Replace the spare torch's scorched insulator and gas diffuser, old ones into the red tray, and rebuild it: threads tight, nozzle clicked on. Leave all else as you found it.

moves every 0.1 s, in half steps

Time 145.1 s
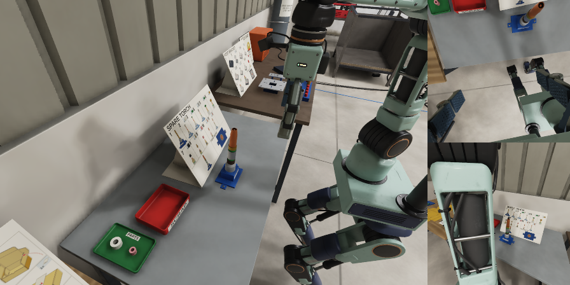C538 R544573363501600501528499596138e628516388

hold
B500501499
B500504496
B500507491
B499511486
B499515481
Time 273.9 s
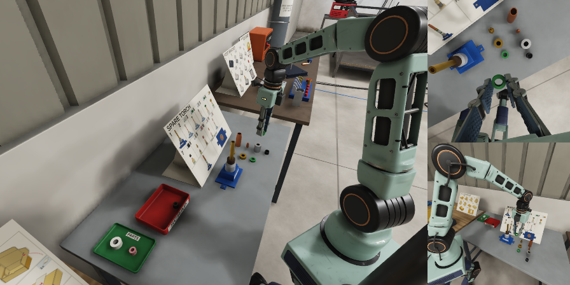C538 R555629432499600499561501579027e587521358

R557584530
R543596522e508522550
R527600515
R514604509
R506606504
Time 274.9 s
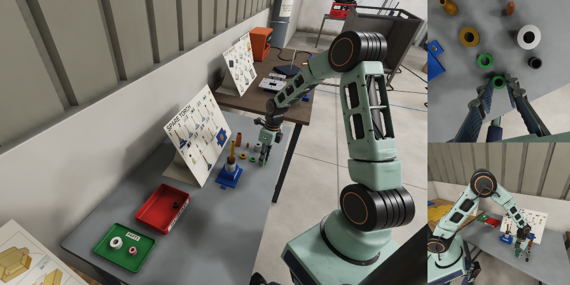C538 R563675437499600500561501579027e584537383

R500508498500500500516
hold
hold
hold
hold
hold
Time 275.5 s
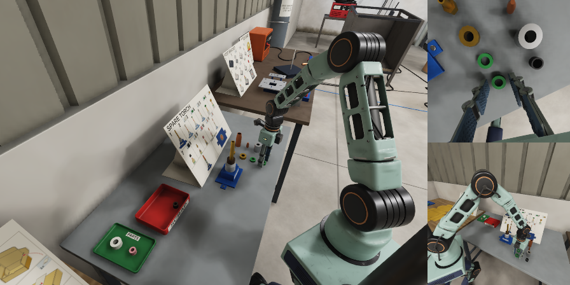C538 R563675436499600500561501579043e584537384

R500480500
R500456500500500498511
R500430500
R498410500
R496398498
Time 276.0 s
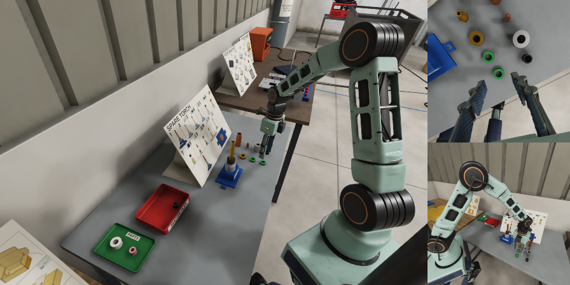C538 R563661437500600500561500579054e586531376

R492394494500500500500
R480398489
R469402483
R453408476
R439418467
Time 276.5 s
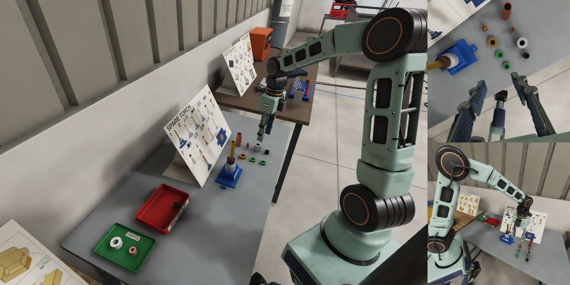C538 R555632432500600501561499579054e587522361

R424436461
R416452457
R410470454
R408482452
R414498456
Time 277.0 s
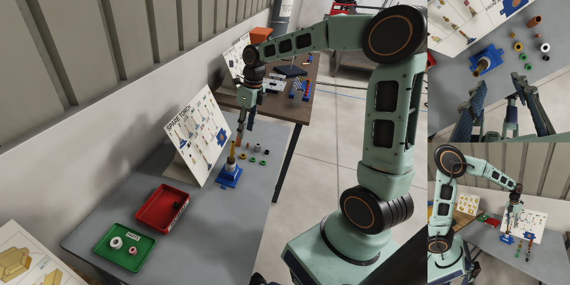C538 R531622420501600501561499579054e582521354

R426512461
R453538476
R476562489
R490580498
R498584500
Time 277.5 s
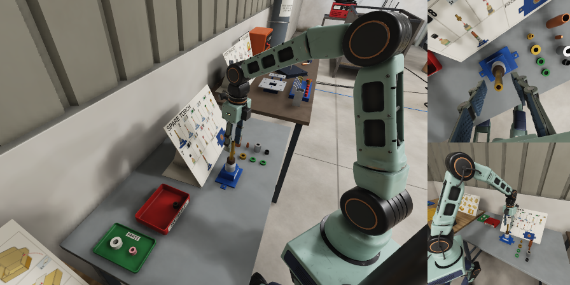C538 R522636416501600500561499579054e576524359

R500584500500500502500
R500580500
R500562500
R502546500
R502522500
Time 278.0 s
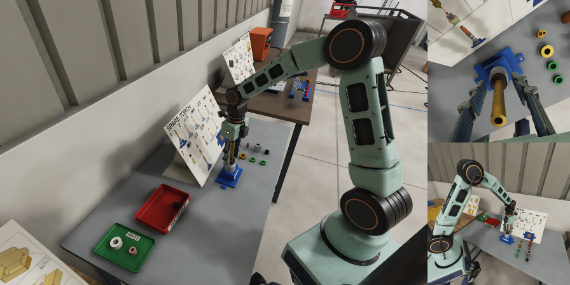C538 R522653416500600500561500579054e572529367

R500506500
hold
R500500500500500500473
hold
hold
hold
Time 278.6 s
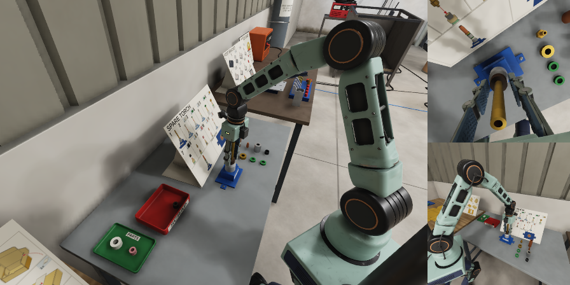C538 R522654416500600500561500579035e571529367

hold
hold
hold
R500498500500500500495
hold
hold
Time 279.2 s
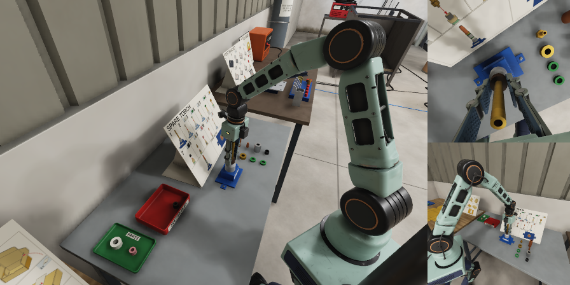C538 R522653416500600500561500579032e571529367

hold
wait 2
R500480500
R500458500
R500434500
R500420500
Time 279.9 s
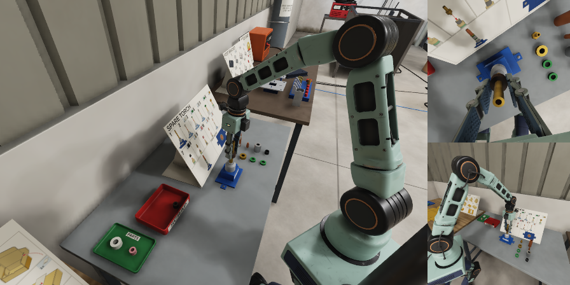C538 R522643416500600500561500579032e574526363

R500414500
R500412500
R498416496500498500500
R490426488500496500500
R471450471500496500500
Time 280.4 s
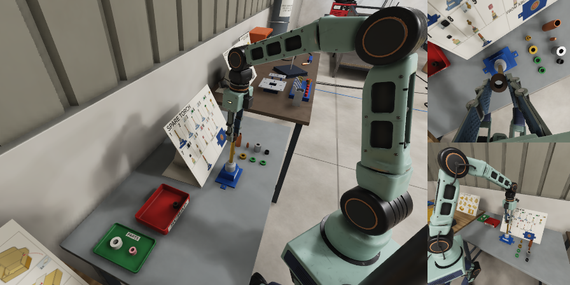C538 R521621414499600501560500580032e579521354

R452476454500494498500
R435492439500494498500
R423498429498494500500
R421500425498494502500
R421502425500494502500
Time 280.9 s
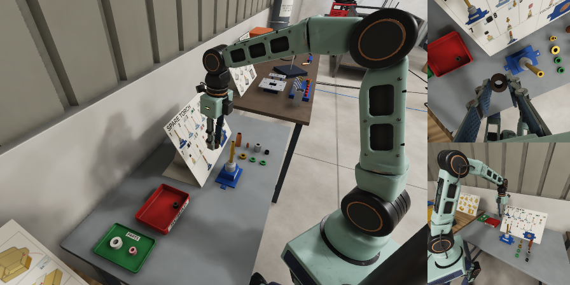C538 R504619399500600500556500583032e573522352

R421502423500494502500
R421504425500494500500
R421510425498494500500
R423520427498494500500
R427534429500494502500
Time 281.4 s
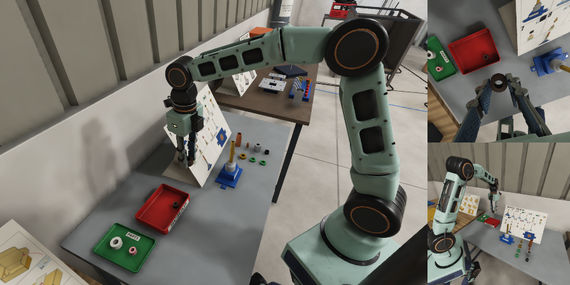C538 R480622377501600500551500586032e562526352

R429546433500494502500
R438562443500494502500
R448576450498494502500
R458590462500494502500e453536514
R469598471500494502500
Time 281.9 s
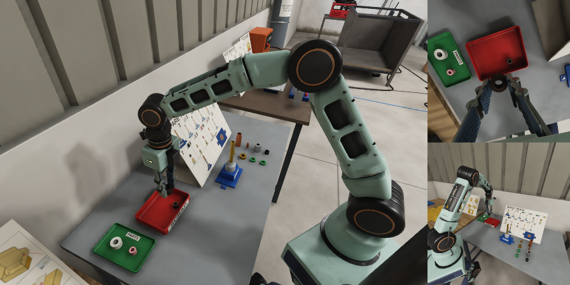C538 R465642363501600501546499589032e546535353

R481600483500494502500
R490598490500494502500
R496576498500496502500
R500554500
R500526500
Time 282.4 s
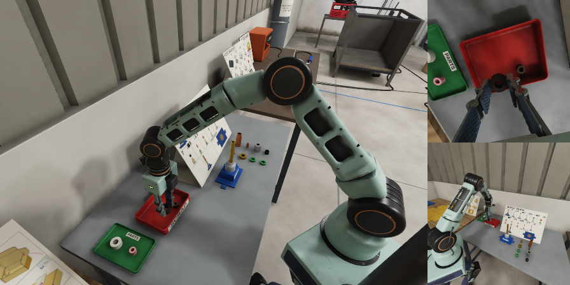C538 R463662361500600500543500590032e537544356

R500508500500498500500
hold
hold
R500510504
R500524508
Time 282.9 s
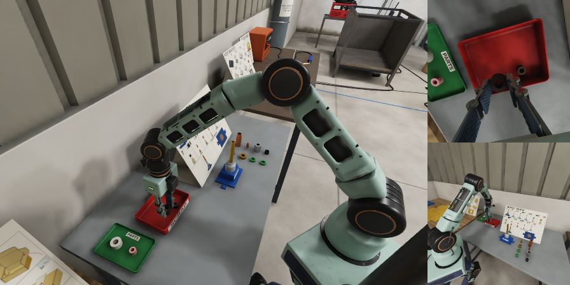C538 R463665362500600500542500591032e537545356

R500536506
R500540504
R500536500
R500526500
R502512500
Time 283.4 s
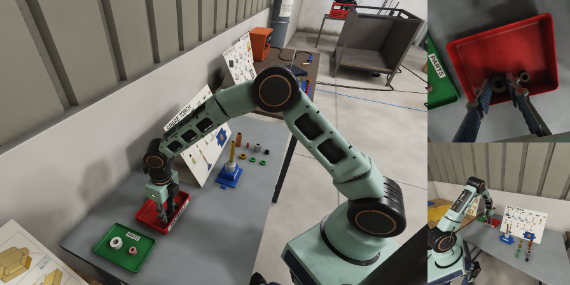C538 R463673362500600500542500591032e533549358

R500504500500500500514
hold
R500500500
hold
hold
hold
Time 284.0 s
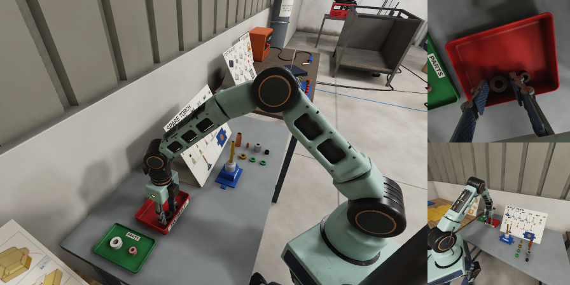C538 R464674362500600500542500591046e533549358

R500482500
R500462500
R498444498
R494442496500504500500
R479458485500514500500
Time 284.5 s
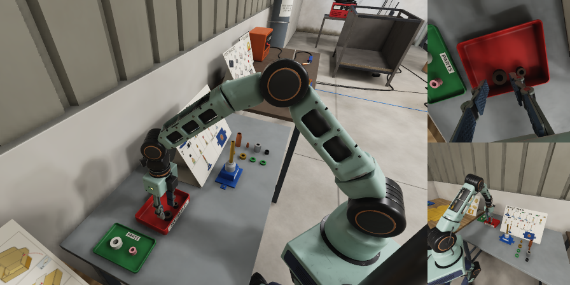C538 R463663362500600500543500590046e537545356

R461478470500524500506
R440492454498530500500
R426498445500532500500
R420500441500534500500
R417500439500534500500
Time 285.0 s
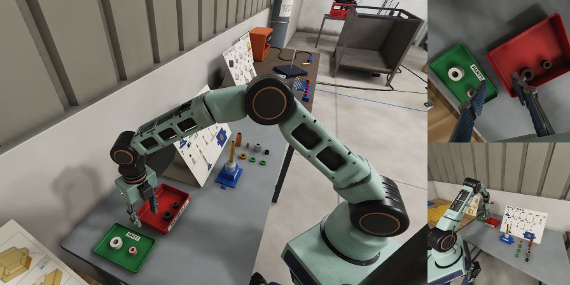C538 R446660350500600500566500575052e526552348

R420500441500534500500
R424502443500532502500
R438508453500532502500
R455516468500534502500
R473526483500534502500
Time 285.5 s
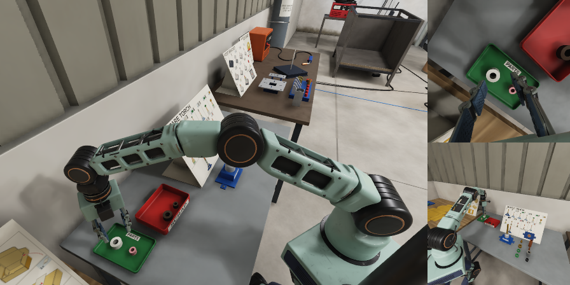C538 R429662337501600500586499551052e514570337

R488534495500532502500
R496522500500520502500
hold
hold
R500500500
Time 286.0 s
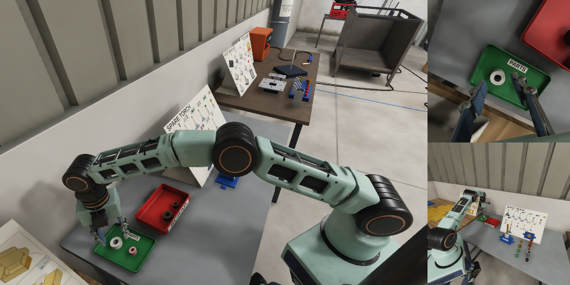C538 R427666336500600500593500537052e512574335

R500504500
R498516500
R496528500
R496534500
R496530500
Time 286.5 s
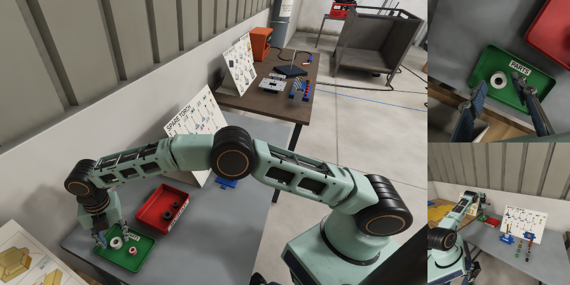C538 R426671336500600500593500537052e511577335

R498518500
hold
hold
R502500500498500500475
hold
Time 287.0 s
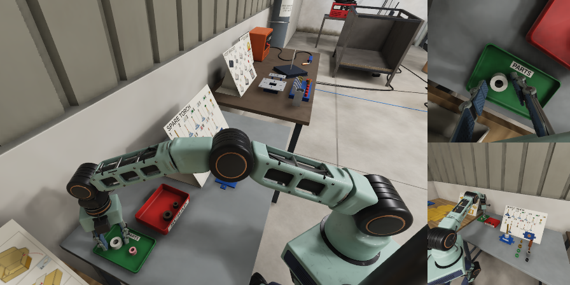C538 R426674336500600500593500537046e511578336

hold
hold
hold
hold
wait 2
R500478500
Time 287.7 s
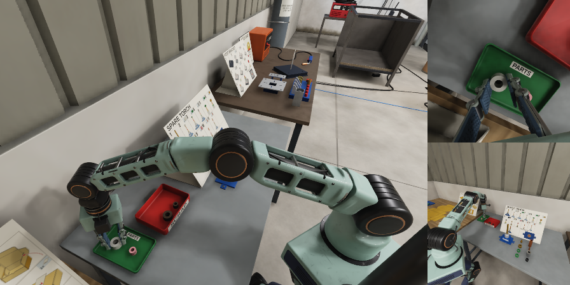C538 R426674336500600500593500537032e511578336

R500454502500498500500
R502424504500494500500
R506406506500492500500
R514396509502490500500
R523394515502488498500
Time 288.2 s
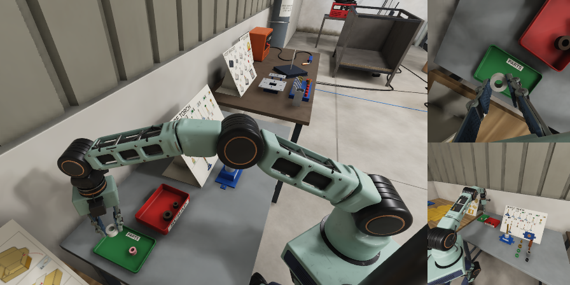C538 R428653338499600500590501543032e515567336

R531398525500490498500
R541406534500490498500
R554414546500490498500
R564426553500490500500e560428538
R571442561500490500500e568432537
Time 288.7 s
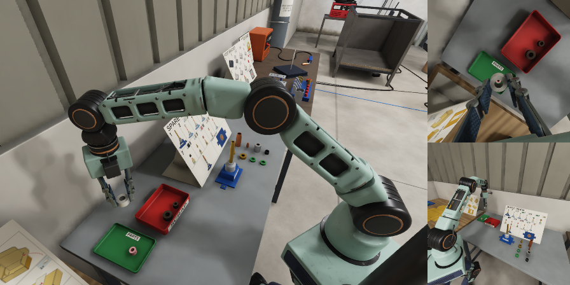C538 R438630346499600500586500550032e528548342

R577454567500488498500
R581470569500488498500
R583482569500490498500
R585490573500490498500
R585496573500490498500
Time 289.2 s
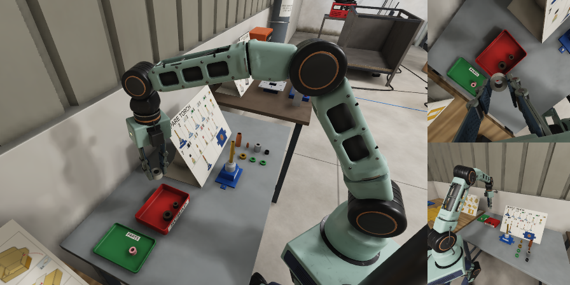C538 R462621366499600500580501560032e548533349

R585500573500490498500
R585500573500490498500
R583500573502490498500
R585500573502490498500
R585500573500488498500
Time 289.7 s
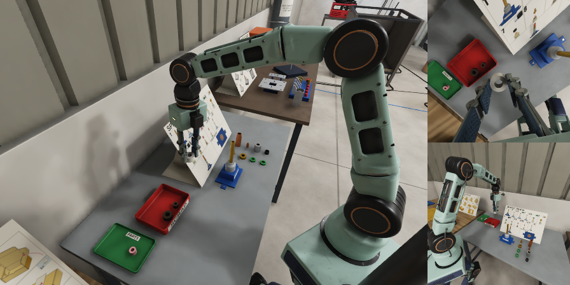C538 R485621386499600500574500567032e563525351

R585500573500488498500
R585500575500490498500
R585500575502490500500
R585500573502490500500
R583500571500490498500
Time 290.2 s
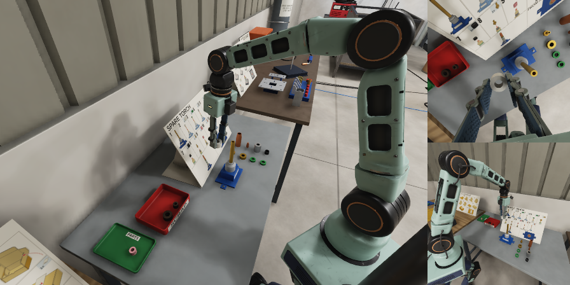C538 R509621405499600500566501575032e574522352

R573502563500490498500
R558508552500490498500
R535518529
R517528515502498500500
R504520506
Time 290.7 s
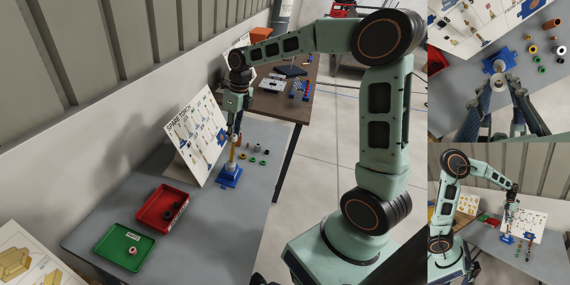C538 R522624416500600500561500579032e577522355

hold
R500500498
hold
hold
R500502500
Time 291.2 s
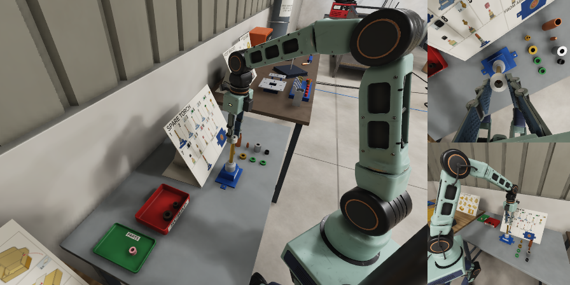C538 R522625416500600500561500579032e577522355

R500504500
R500508500
R500510500
R500512500
R500498502
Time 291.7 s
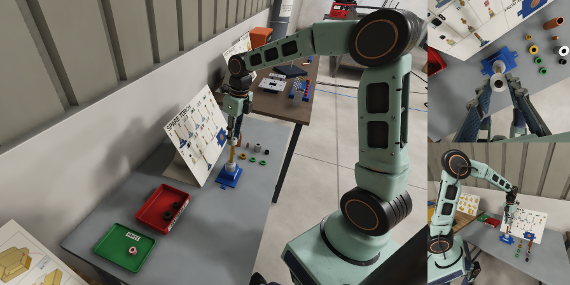C538 R522628416500600500561500579032e577523356

hold
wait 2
R498500500
hold
R498500500500510500500
R498504498500528500500
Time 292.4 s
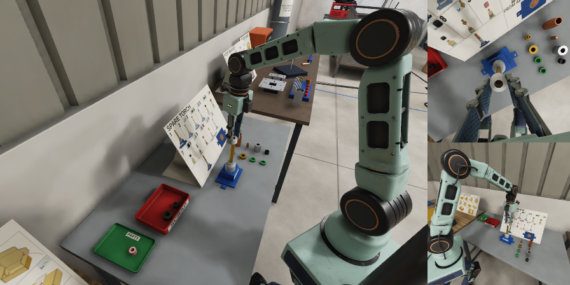C538 R522626416500600500564500577032e577522356

R498504498500538500500
R500504496500532500500
hold
R504500500500496500500
R504500502500478500500
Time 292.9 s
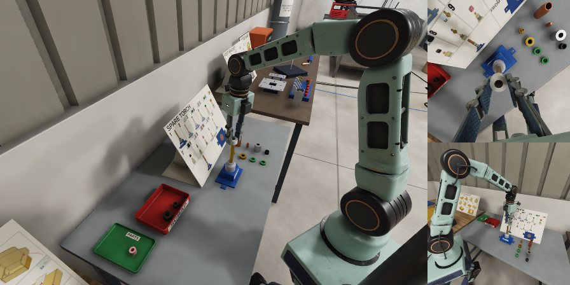C538 R522627416500600500577500564032e577522355

R502500504500464500500
R500500506500456500500
R498500506500452500500
R496500506500456500500
R494500504502468500500
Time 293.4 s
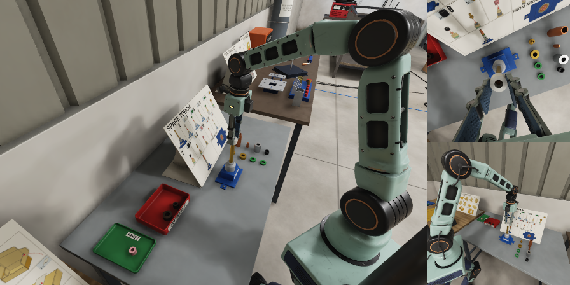C538 R522627416500600499547501588032e577523357

R494500502502484500500
R494498500502502500500
R494498500502522502500
R498498498502538502500
R498500500500536502500
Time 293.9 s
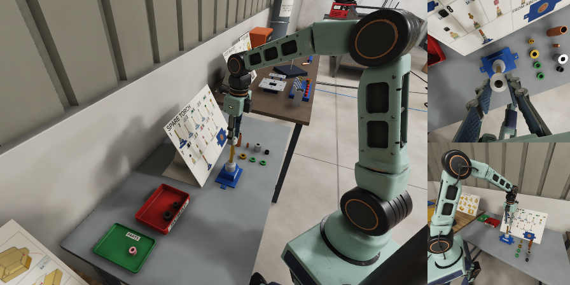C538 R522627416500600500550500586032e577523356

R498502502500520500500
R500504502
R500504502
R500504502
hold
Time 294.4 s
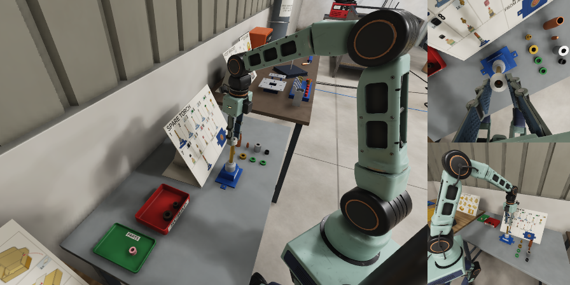C538 R522628416500600500561500579032e577523356

hold
hold
R498520500
R498542500
R498564502
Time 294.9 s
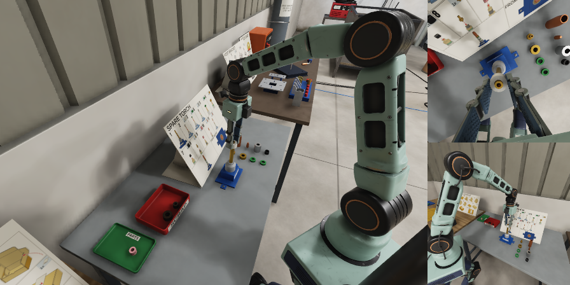C538 R522634416501600500561500579032e576523358

R498576502
R498576502
R498574502
R498560502
R498542502
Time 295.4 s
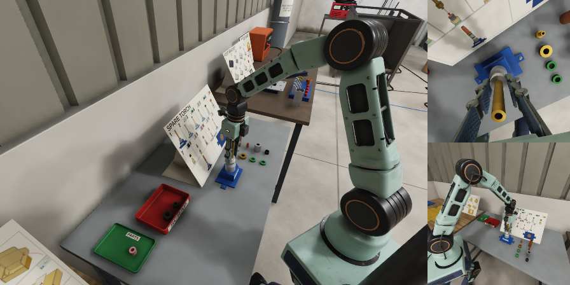C538 R522652416501600500561500579032e571528365

R498518502
R498506502500500502516
hold
hold
hold
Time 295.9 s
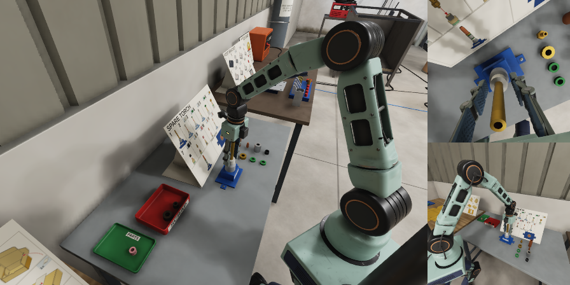C538 R522654416500600500561500579048e570529366

hold
hold
R500482500
R500460500
R500438500
R500424498
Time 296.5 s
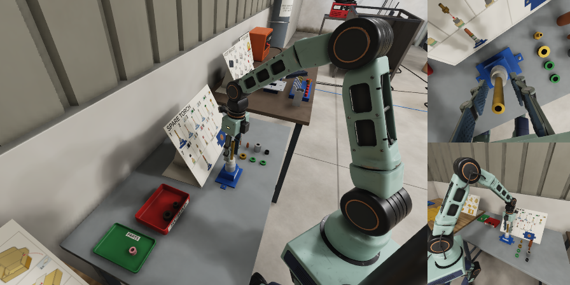C538 R522646416500600500561500579048e573527363

R500416498
R500414500500500498500
R504420502
R510426504
R529448515
